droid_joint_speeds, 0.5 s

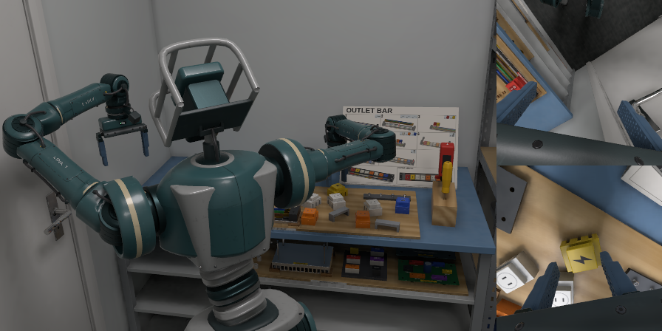R joints 83 93 -88 82 -89 85 -9, 344 -613 70, 0 1 -100, -3 -100 -1, 56. L joints 128 30 -97 97 -56 98 -113, 404 103 316, 0 0 -100, 0 100 0, 110. Torso joints 387. Base. Camera -1005 458 836, 82 -44 -38, -49 -87 -6

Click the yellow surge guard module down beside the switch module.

[-0.05, -0.01, -0.04, -0.04, 0.02, -0.09, -0.06, 0.49, 0.00, 0.00, 0.00, 0.00, 0.00, 0.00, 0.00, 0.00, 0.000, 0.000, 0.000, 0.000]
